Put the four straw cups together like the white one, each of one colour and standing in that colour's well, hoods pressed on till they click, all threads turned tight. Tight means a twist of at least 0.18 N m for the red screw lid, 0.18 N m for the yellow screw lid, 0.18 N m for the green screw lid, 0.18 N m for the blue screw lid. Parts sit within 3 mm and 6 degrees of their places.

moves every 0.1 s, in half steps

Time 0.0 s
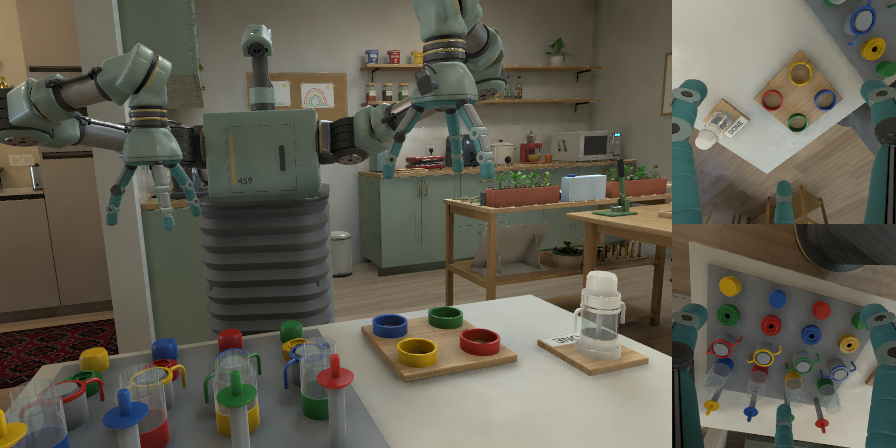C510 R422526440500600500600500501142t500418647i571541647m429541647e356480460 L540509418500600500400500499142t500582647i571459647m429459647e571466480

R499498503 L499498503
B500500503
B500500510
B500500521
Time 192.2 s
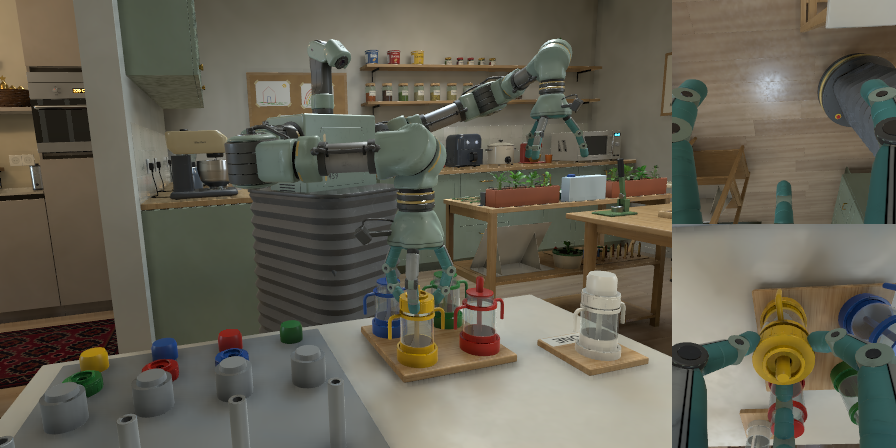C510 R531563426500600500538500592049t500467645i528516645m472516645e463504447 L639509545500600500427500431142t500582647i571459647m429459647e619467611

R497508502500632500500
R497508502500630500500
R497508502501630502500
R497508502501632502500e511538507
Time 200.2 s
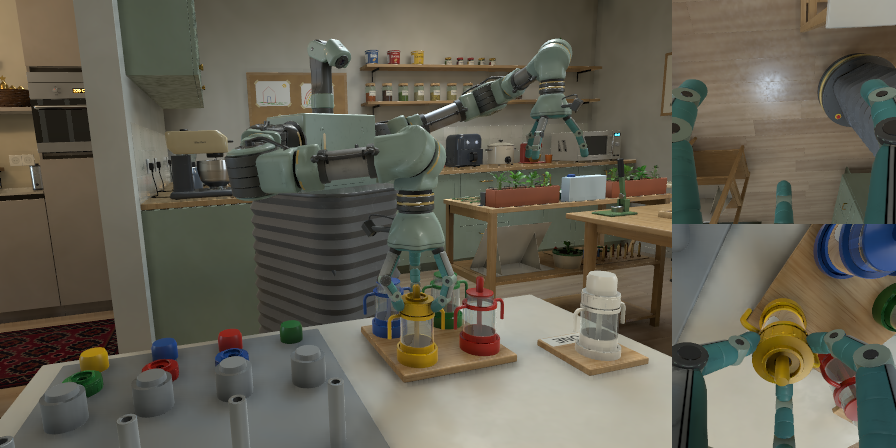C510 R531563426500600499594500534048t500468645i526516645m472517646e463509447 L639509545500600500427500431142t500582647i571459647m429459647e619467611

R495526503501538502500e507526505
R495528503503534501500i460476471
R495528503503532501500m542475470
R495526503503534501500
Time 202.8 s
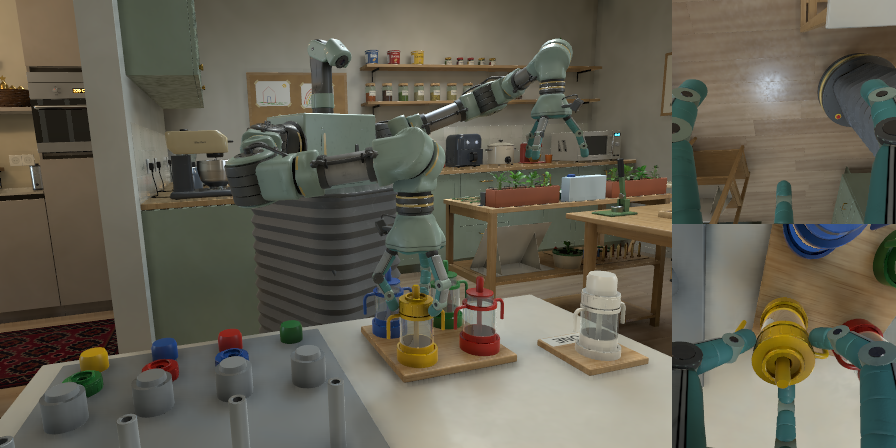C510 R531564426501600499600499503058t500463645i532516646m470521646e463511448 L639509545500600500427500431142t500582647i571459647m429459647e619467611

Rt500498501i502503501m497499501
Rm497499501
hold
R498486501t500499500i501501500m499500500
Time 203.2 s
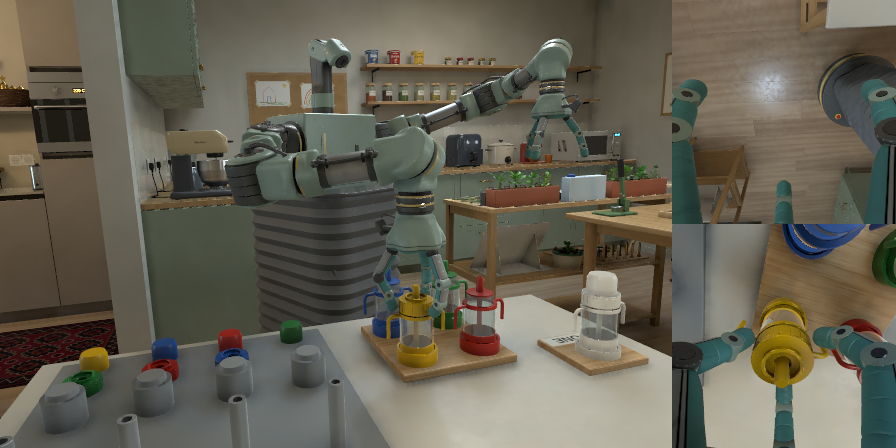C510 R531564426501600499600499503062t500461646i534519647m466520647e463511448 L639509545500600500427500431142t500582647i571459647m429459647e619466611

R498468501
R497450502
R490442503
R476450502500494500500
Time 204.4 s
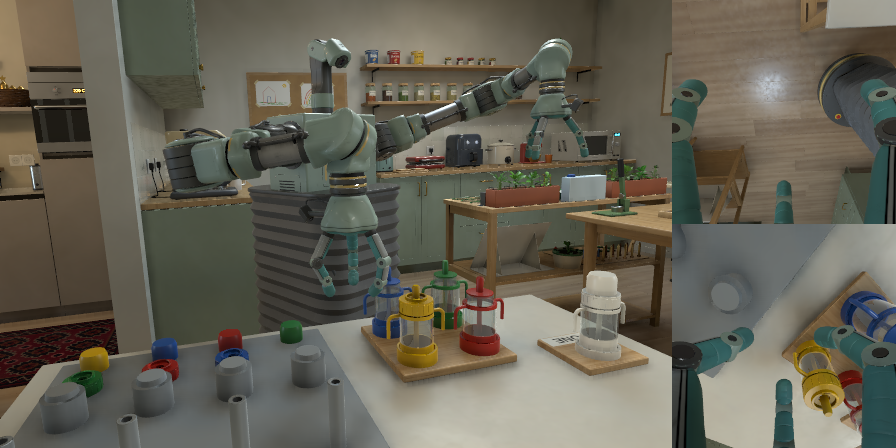C510 R502556427501600499589500546064t500460646i535520647m466520647e437504448 L639509545500600500427500431142t500582647i571459647m429459647e619467611

R408522505500456500500
R408524505501456502500
R408524505501454502500
R408526505501454502500
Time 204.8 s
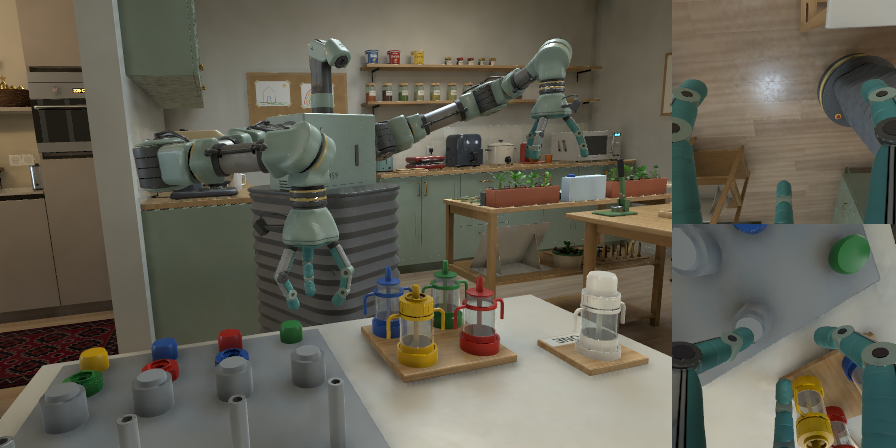C510 R486561427501600500573500569064t500460646i535520647m466520647e422504452 L639509545500600500427500431142t500582647i571459647m429459647e619467611

R408528505500456500500
R408530505500456500500
R408530505500456500500
R410530504500456500500
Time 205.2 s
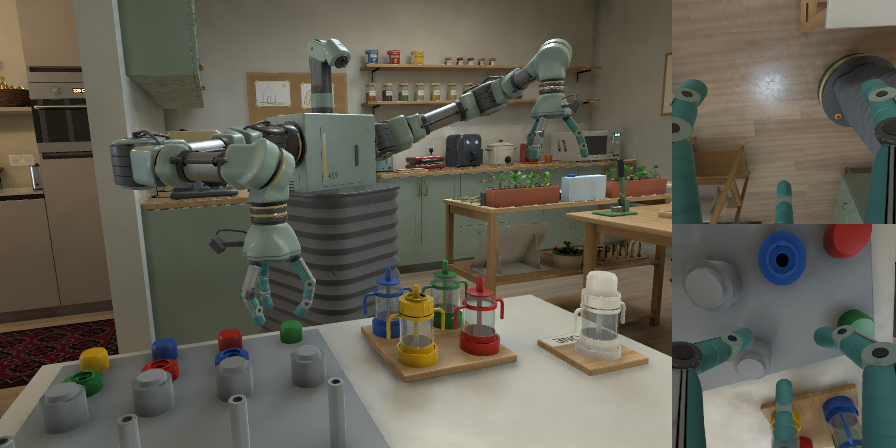C510 R472566428501600500554500584064t500460646i535520647m466520647e408503459 L638509545500600500427500431142t500582647i571459647m429459647e619467611

R412530505500456500500
R421530504500460500500
R431528505498464501500
R445522505498474501500
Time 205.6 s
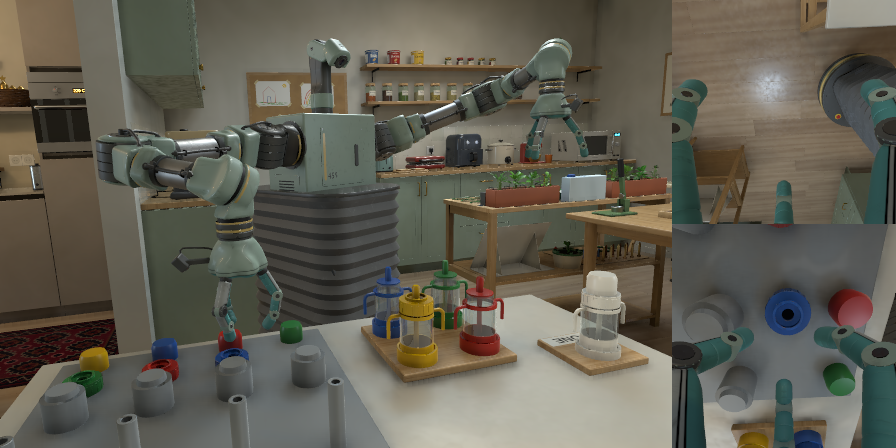C510 R456572428501600500529500596064t500460646i535520647m466520647e398501465 L638509545500600500427500431142t500582647i571459647m429459647e619467611

R456518505
R471512503501494502500
hold
hold
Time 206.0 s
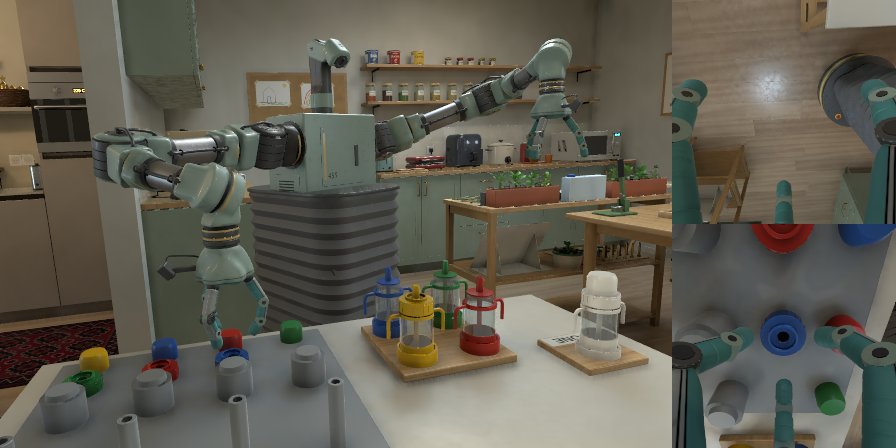C510 R452575429500600500525500597064t500460646i535520647m466520647e395500468 L638509545500600500427500431142t500582647i571459647m429459647e619467611

hold
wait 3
R502496503
hold
hold
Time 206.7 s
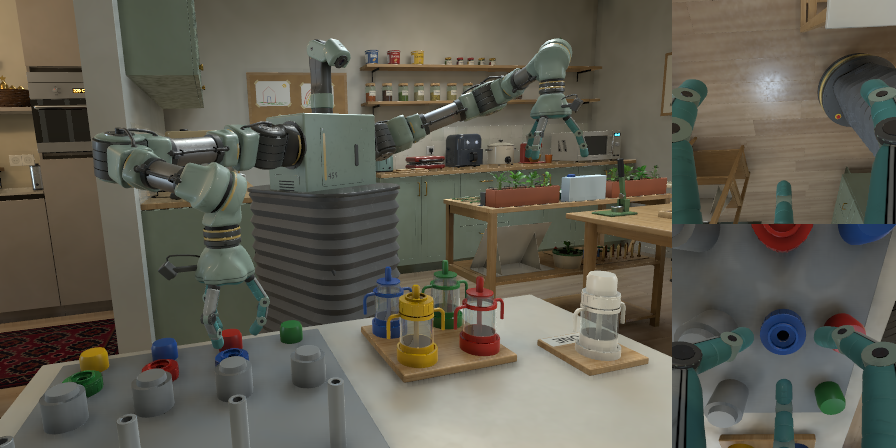C510 R452574429500600500525500597064t500460646i535520647m466520647e395500468 L638509544500600500427500431142t500582647i571459647m429459647e619467611

hold
R498516501
R498536501
R498550501
R498550501
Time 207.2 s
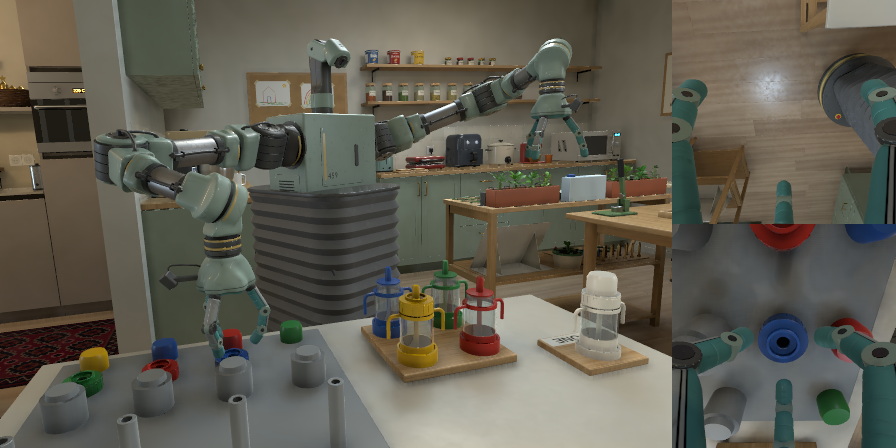C510 R452580428500600500525500597064t500460646i535520647m466520647e396501467 L638509545500600500427500431142t500582647i571459647m429459647e619467611

R498540501
R499530503
R499516503
hold
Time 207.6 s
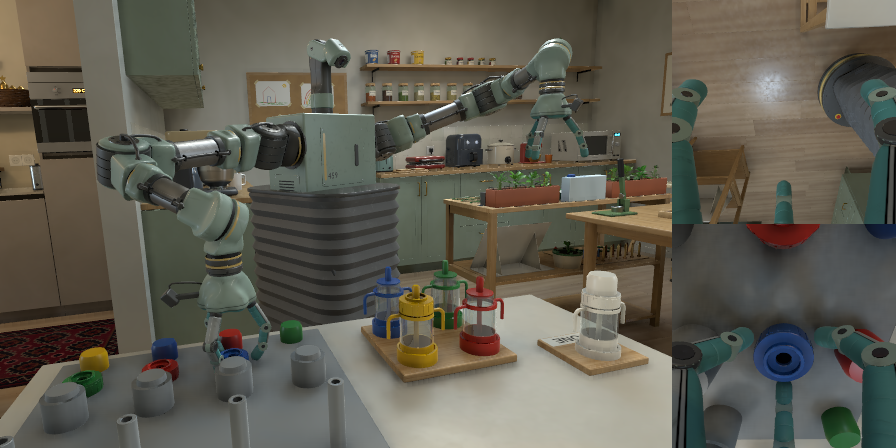C510 R452586428500600500525500597064t500460646i535520647m466520647e397503466 L638509544500600500427500431142t500582647i571459647m429459647e619467611

hold
hold
Rt500504500i496498500m504498500
Rt500511500i490494500m510494500
Rt500506500i496498500m504498500
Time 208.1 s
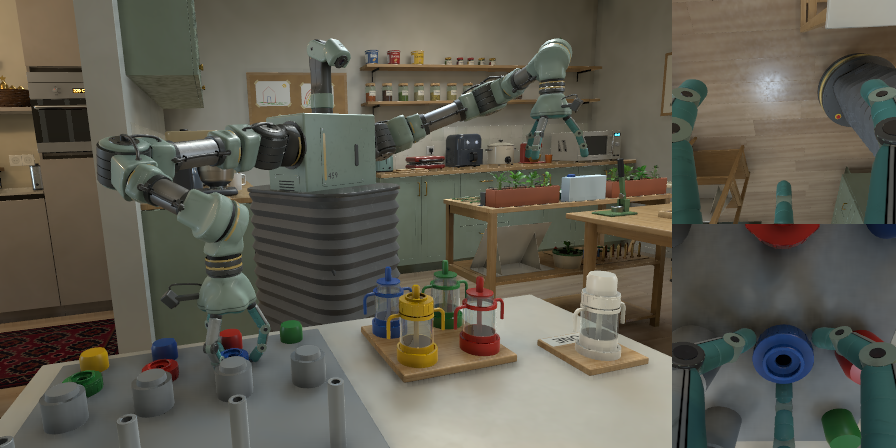C510 R452586428500600500525500597055t500465646i531517647m469518647e397503466 L638509545500600500427500431142t500582647i571459647m429459647e619467611

Rt500503499i495497498m505497498
Rt500506498i490495496m510494496
Rt500510497i486492495m514491495
Ri487493496
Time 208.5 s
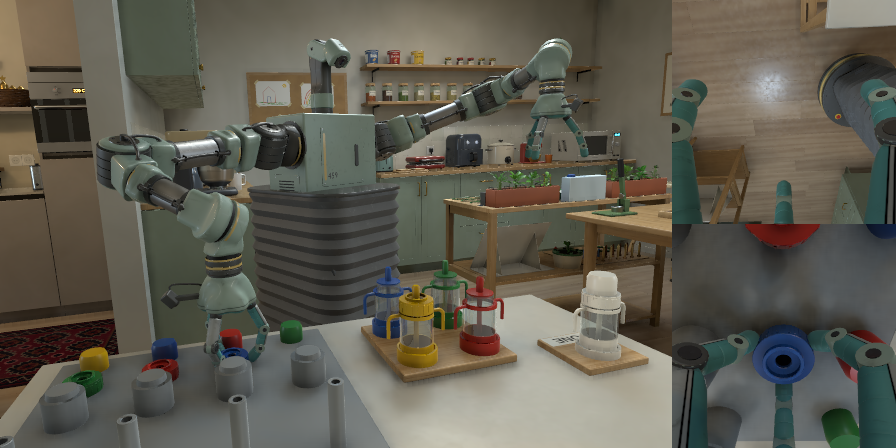C510 R452586428500600500525500597051t500466646i529516646m471517646e397503466 L638509545500600500427500431142t500582647i571459647m429459647e619467611

hold
Rm513493496
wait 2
R504478502500498500500
R509458507500494500500
R522444510499484498500
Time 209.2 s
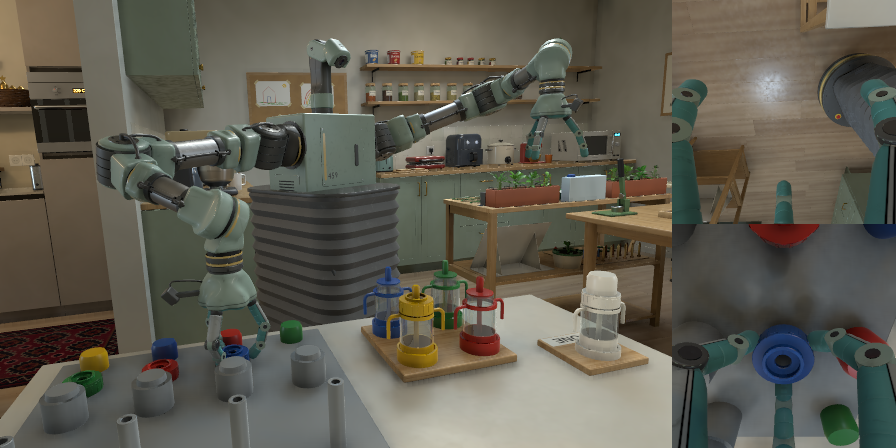C510 R452585428500600500524500597050t500466646i528516646m471516646e397502466 L638509544500600500427500431142t500582647i571459647m429459647e619467611

R532442516499472498500
R546446519500462500500
R554448522500456500500
R560452523500454500500
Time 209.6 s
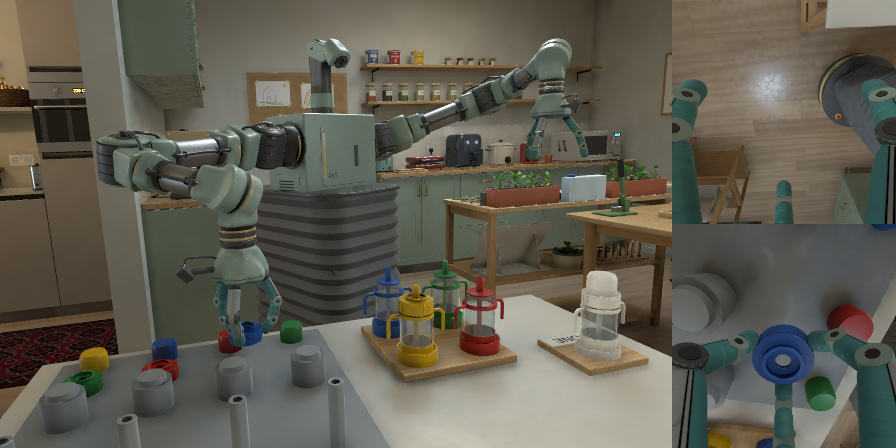C510 R459574431500600500504500600050t500466646i528516646m471516646e399502465 L638509545500600500427500431142t500582647i571459647m429459647e619467611

R561454525500454500500
R562456526500454500500
R563458528500454500500
R565460527500454500500
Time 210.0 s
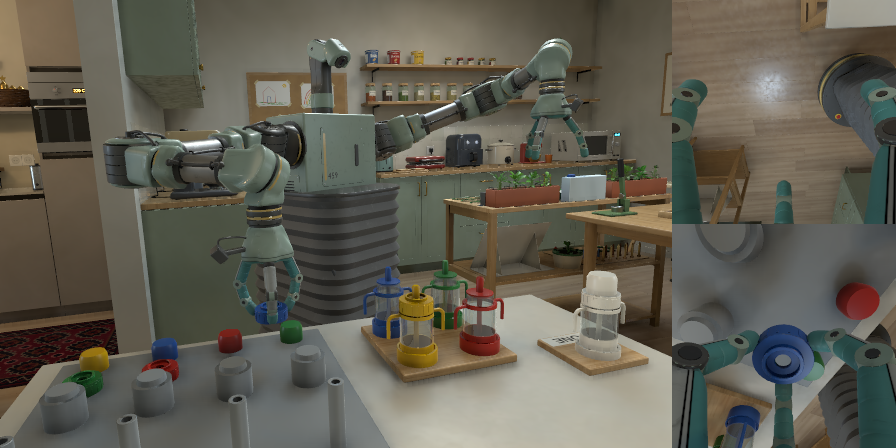C510 R470567435500600500476500597050t500466646i528516646m471516646e404502461 L639509544500600500427500431142t500582647i571459647m429459647e619467611

R566460526500456500500
R565462527500456500500e558496468
R565464527500454500500e561492469
R566466529500454500500t500510497i489493497m513492496e563490470
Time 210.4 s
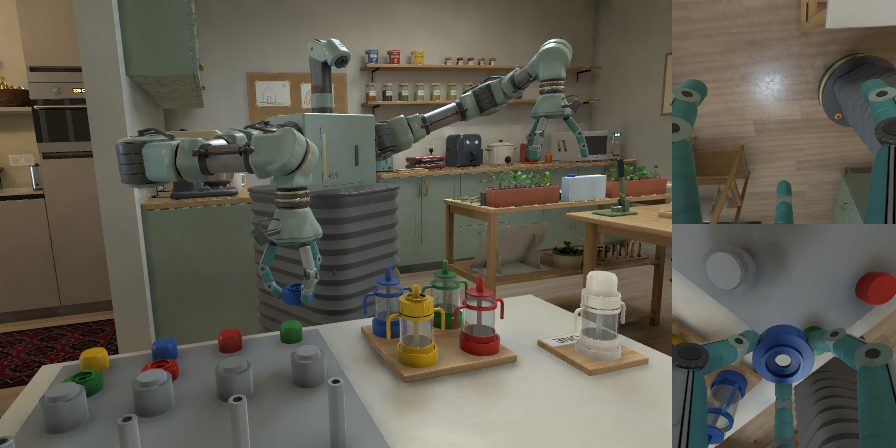C510 R482561440500600500450500587050t500466646i528516646m471516646e413502456 L639509544500600500427500431142t500582647i571459647m429459647e619467611

R567468528500454500500
R567470528500456500500
R567470528500454500500
R567472528500454500500
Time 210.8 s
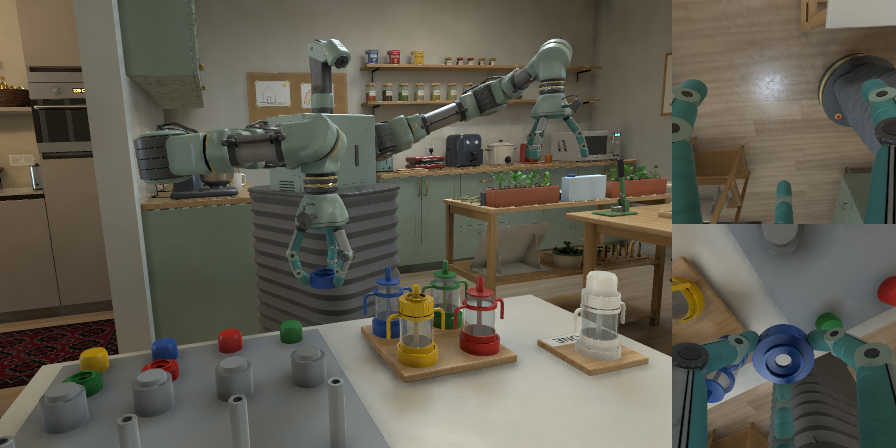C510 R494556444500600500428500569050t500466646i529515646m471516646e424500451 L639509545500600500427500431142t500582647i571459647m429459647e619467611

R569472527500454500500
R570476529500456500500
R570476529500456500500
R568482530500456500500
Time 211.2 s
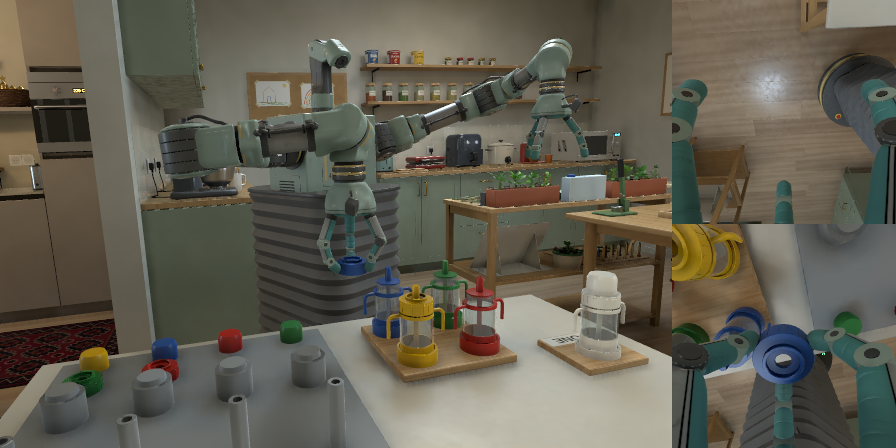C510 R507551449500600500411500546050t500466646i529515646m471516646e437498448 L639509545500600500427500431142t500582647i571459647m429459647e619467611

R567484528500456500500
R561490525501460497500
R554494522501468497500
R541502518500478500500
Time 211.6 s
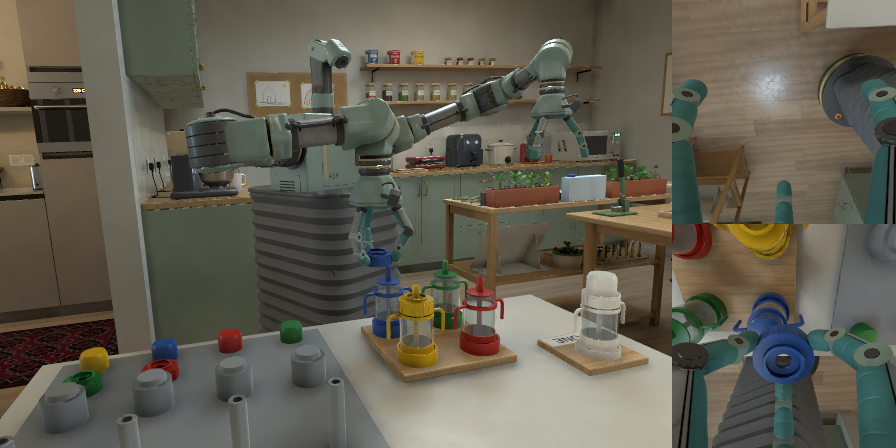C510 R517550453500600500403500525050t500466646i529515646m471516646e448496446 L639509545500600500427500431142t500582647i571459647m429459647e619467611

R534506515500488500500
R519506509
hold
hold
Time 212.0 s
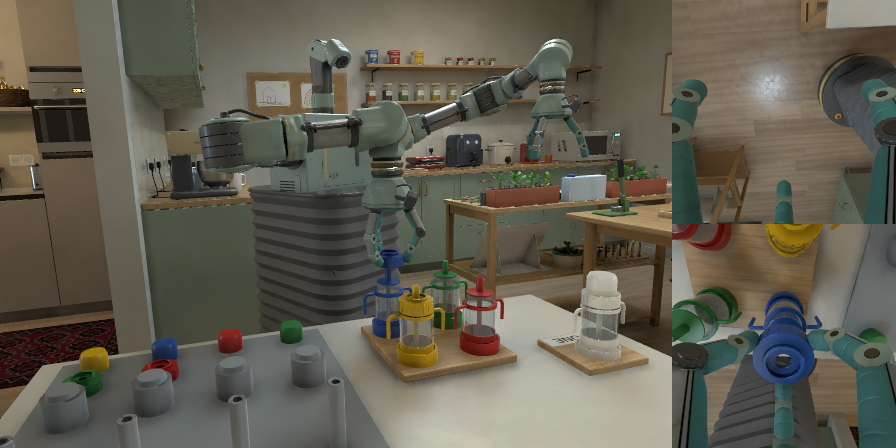C510 R523551455500600500402500518050t500466646i529515646m471516646e453497446 L639509545500600500427500431142t500582647i571459647m429459647e619467611

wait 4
R497498499
hold
Ri488494496m512492496
hold
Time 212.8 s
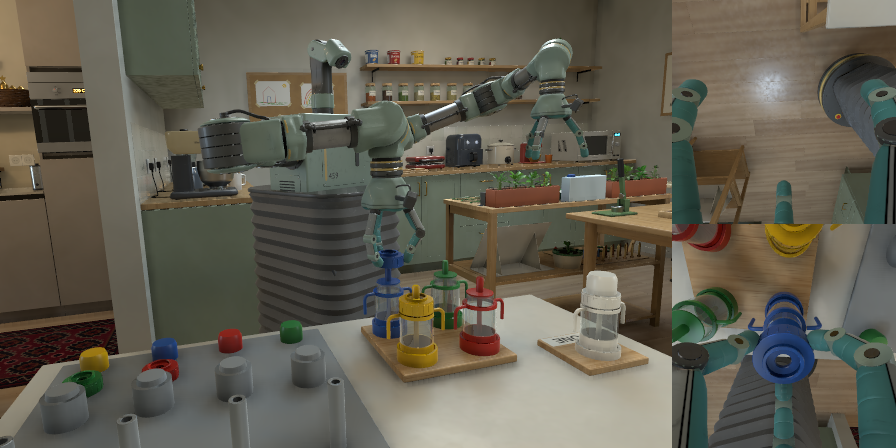C510 R523551455500600500402500518050t500466646i529516646m471516646e453497446 L639509545500600500427500431142t500582647i571459647m429459647e619467611

hold
R497500502t500516494i481490492m519487492
R497502502t500521492i475487489m524484489
R497504502i475486489m525484488
R498504501
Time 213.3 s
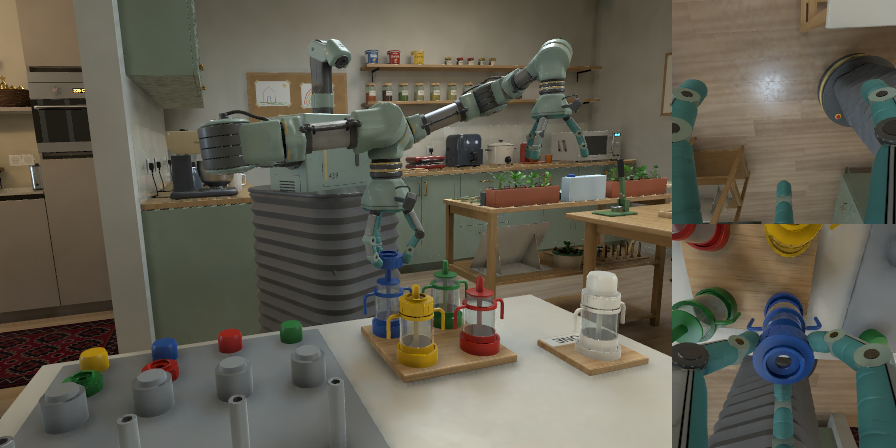C510 R522552455500600500402500518049t500467646i527516646m471516646e452497446 L639509545500600500427500431142t500582647i571459647m429459647e619467611

R498506501m526485488
R498508501
R498510501
R497510502
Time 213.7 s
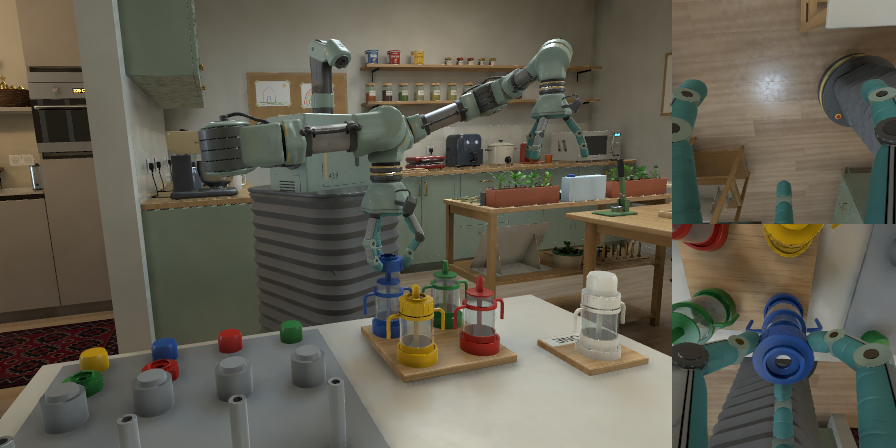C510 R522553455500600500402500518049t500467646i528516646m471516646e452498446 L639509545500600500427500431142t500582647i571459647m429459647e619467611

R497510502
R499510503
R499510503
R499510503
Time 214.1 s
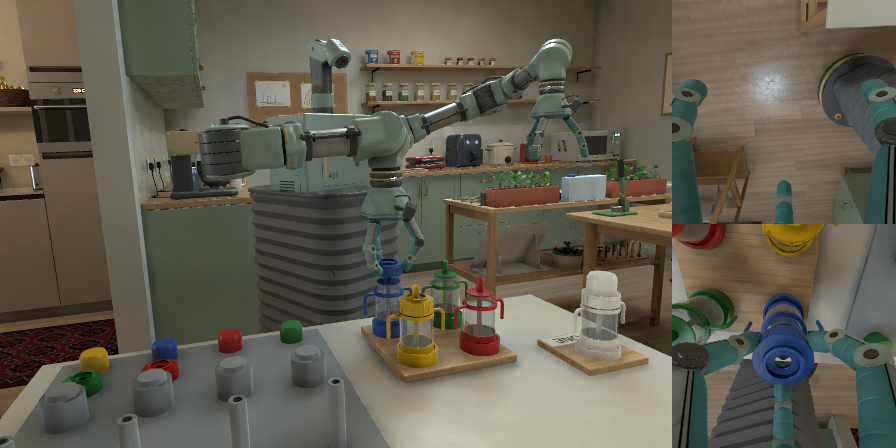C510 R522556455500600500402500518049t500467646i528516646m471516646e452499446 L639509545500600500427500431142t500582647i571459647m429459647e619467611

R498510501
R498510501
R498510501
R498510501
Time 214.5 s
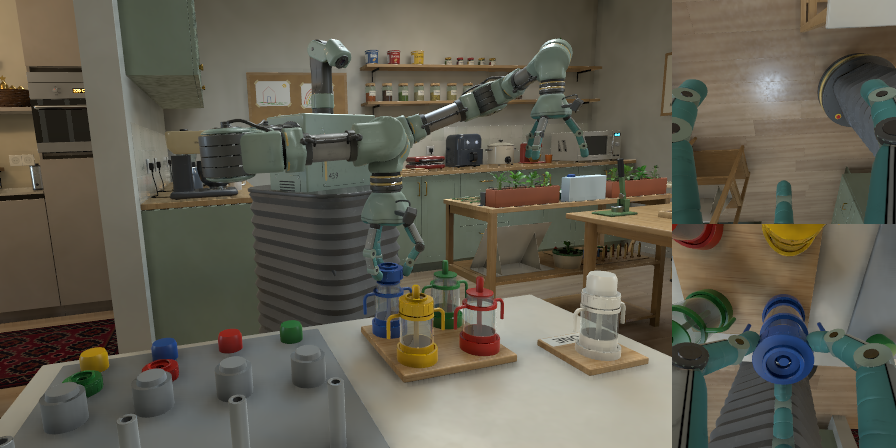C510 R522558455500600500402500518049t500467646i528516646m471516646e452501446 L639509545500600500427500431142t500582647i571459647m429459647e619467611

R498510501t500521492i477485489
R498510501
R498510501
R498510501
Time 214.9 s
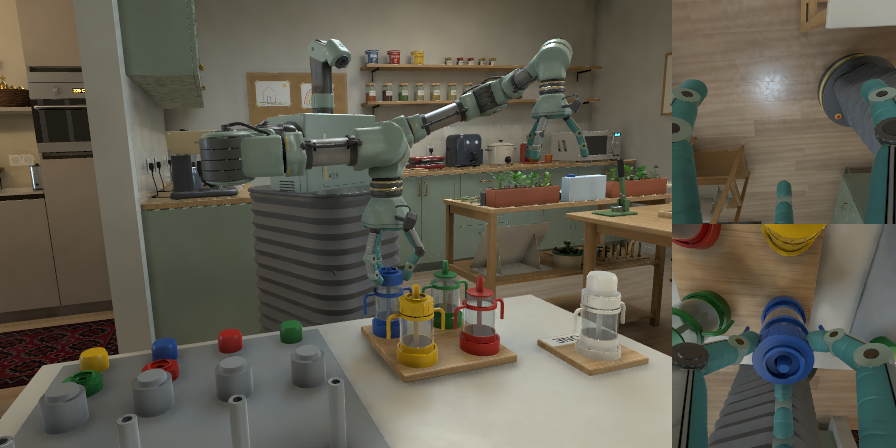C510 R522560455500600500402500518049t500467646i528515646m471516646e452502446 L639509545500600500427500431142t500582647i571459647m429459647e619467611

R498512501
R498512501
R498512501
R497514502
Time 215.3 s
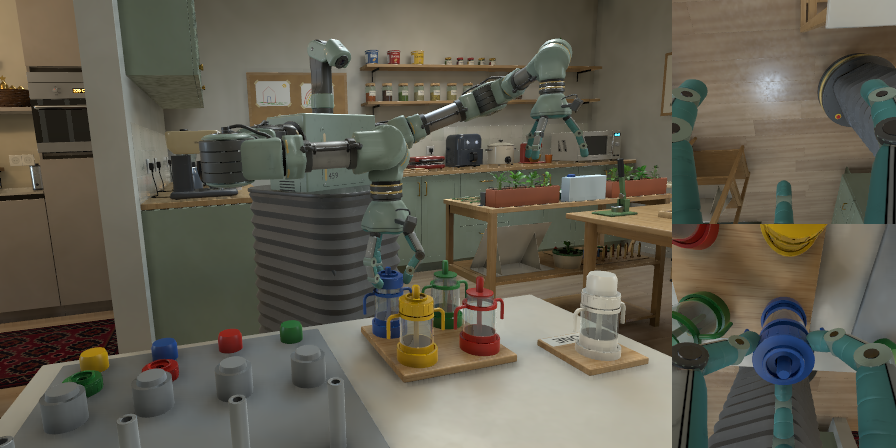C510 R522561455500600500402501518049t500467646i528515646m471516646e452503446 L639509545500600500427500431142t500582647i571459647m429459647e619467611

R498498501
hold
hold
hold
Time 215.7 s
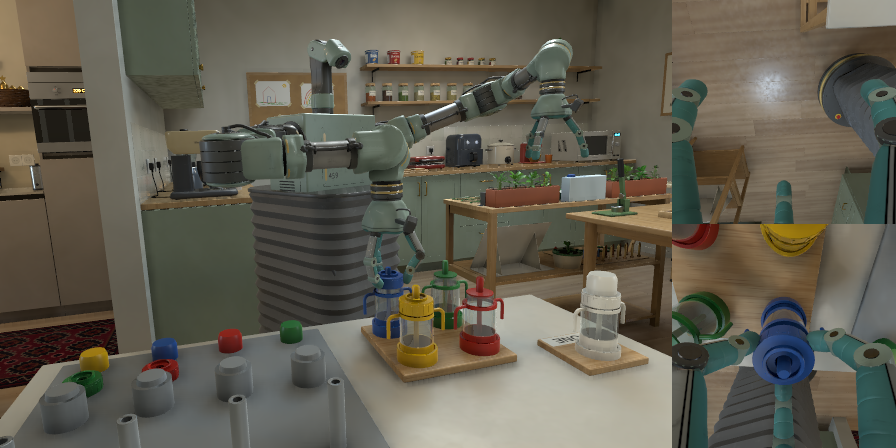C510 R523561455500600500402500518049t500467645i528515646m471516646e452503446 L639509545500600500427500431142t500582647i571459647m429459647e619467611

hold
hold
R498506504
R498510504500506500500
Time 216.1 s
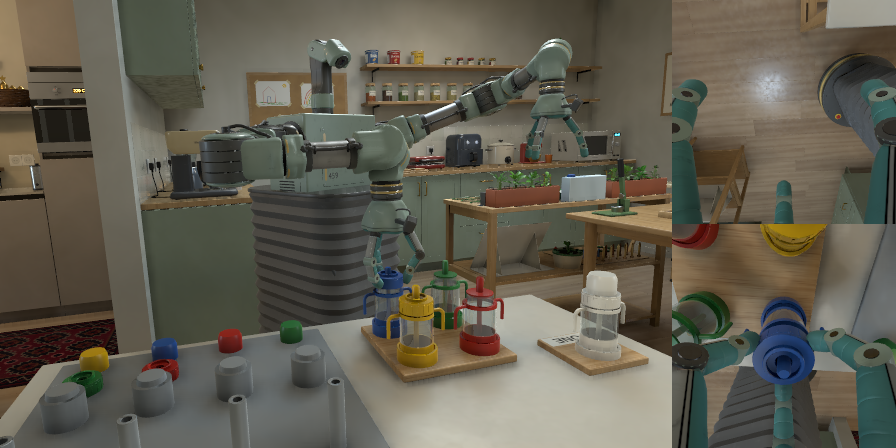C510 R522561455500600500402500518049t500467645i528515646m471516646e452503446 L639509545500600500427500431142t500582647i571459647m429459647e619467611

R496510505500542500500
R497510502500584500500
R497510502501614502500
R497510502501624502500
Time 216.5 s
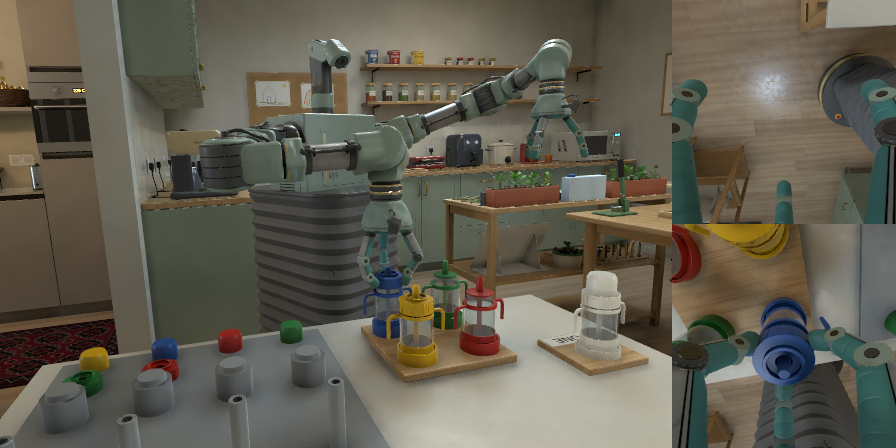C510 R522562455501600499416501554049t500467645i529515646m472516646e452505447 L639509545500600500427500431142t500582647i571459647m429459647e619467611

R497510502501626502500
R497510502500628500500i475487489m525485489
R497510502500628500500
R497508502500628500500
